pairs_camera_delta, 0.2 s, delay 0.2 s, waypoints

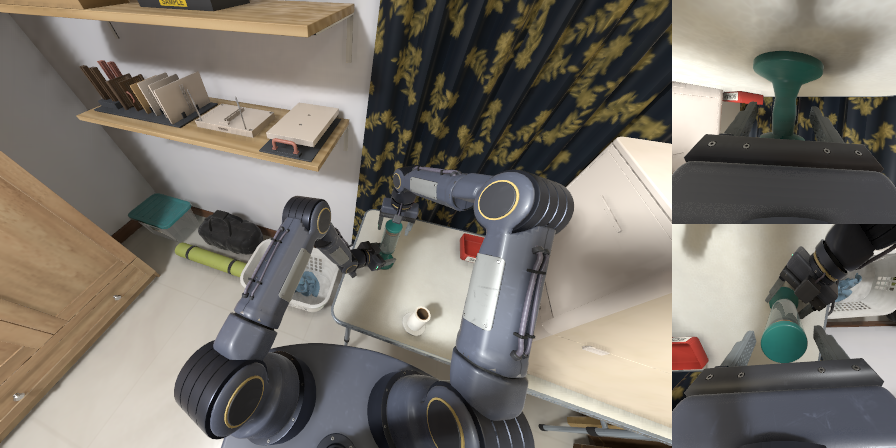R 203 17 795, 0 64 77, -96 -21 17, 84. L 206 117 919, 77 -5 63, -50 -66 56, 76. Base. Camera 842, 0 -64 -77

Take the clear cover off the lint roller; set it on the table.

R: position x=+0 y=+0 z=+0 rotation rx=-0.1 ry=+0.0 rz=-0.5 grip=-30 | L: position x=+1 y=-1 z=+1 grip=-40 | base forward=+0 left=+0 turn_left=+0.0
